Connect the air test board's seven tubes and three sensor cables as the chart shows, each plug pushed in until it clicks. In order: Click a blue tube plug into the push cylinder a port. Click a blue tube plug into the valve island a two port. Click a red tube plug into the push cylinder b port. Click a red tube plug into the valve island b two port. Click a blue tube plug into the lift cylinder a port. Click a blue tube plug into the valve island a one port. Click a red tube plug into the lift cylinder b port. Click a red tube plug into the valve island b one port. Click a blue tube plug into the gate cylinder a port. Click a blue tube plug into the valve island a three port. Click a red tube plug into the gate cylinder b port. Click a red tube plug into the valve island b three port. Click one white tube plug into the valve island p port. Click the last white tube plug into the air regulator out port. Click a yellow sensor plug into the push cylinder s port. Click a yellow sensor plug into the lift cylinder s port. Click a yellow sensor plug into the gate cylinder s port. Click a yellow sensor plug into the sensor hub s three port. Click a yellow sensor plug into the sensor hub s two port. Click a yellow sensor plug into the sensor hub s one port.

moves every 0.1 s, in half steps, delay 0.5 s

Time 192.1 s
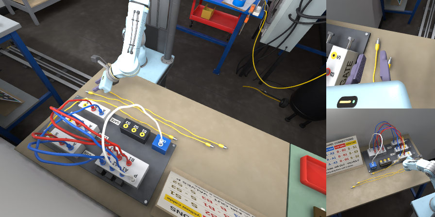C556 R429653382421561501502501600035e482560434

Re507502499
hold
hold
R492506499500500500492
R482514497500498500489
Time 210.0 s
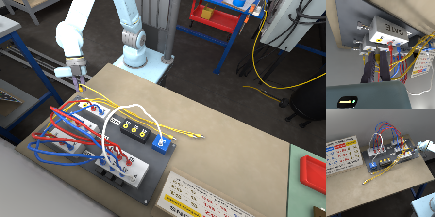C556 R424640359513582445597501524012e450554449

R500502500
hold
hold
R501502494496502498500
R501506489493502498500
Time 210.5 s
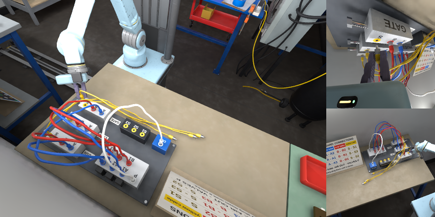C556 R425643354514580441597500523012e447556444

R503512490
R502512493497500500500
R502512496
R500514500
R500514500
R500514500
R500516500
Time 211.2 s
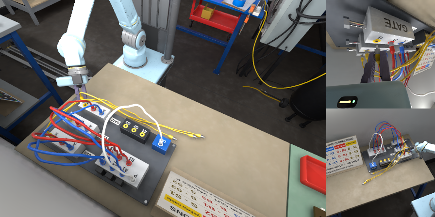C556 R425645352514578439598499522012e446556443

R500518500
R500522500
R500524500
R500518500
R498518501
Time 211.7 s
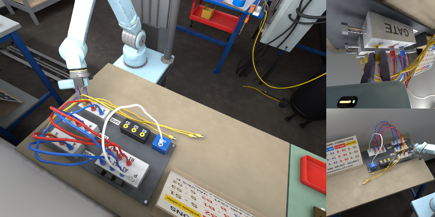C556 R426648352514577438598500522012e444557441

hold
hold
R500508500502500499514
R500502500500500500509
R499500498
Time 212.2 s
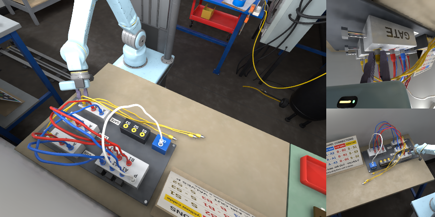C556 R426650352514576437598500522012e443558441

hold
hold
R498498501
R498496504
R499494511500502500503
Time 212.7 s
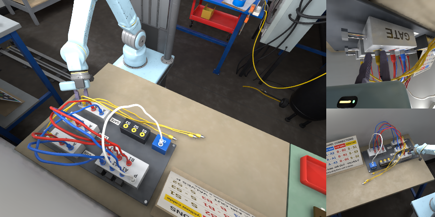C556 R426650352515576437597500522021e442558441

R497488522
R496480534500502497504
R491474543503504495500
R489472550507510489500
R490470549512516486500
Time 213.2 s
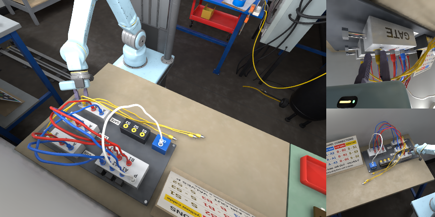C556 R426650352514576437598500522021e443558441

R495472542513518482500
R509476531514522479500
R526478520515524478500
R543480509518524478500
R555480502518524478503
